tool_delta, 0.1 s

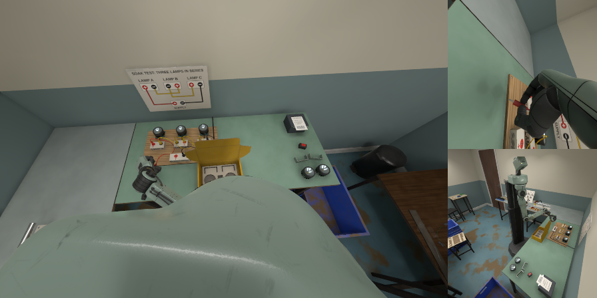R -385 776 346, 20 84 50, -88 -7 47, 0, tips 23 42 129, 25 65 132, 8 54 76, -14 52 68. Base. Camera 850, 0 86 50, 100 0 0

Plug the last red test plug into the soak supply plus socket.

R460491505500473499501t502514493i503485490m500500500r500500500 B500500500
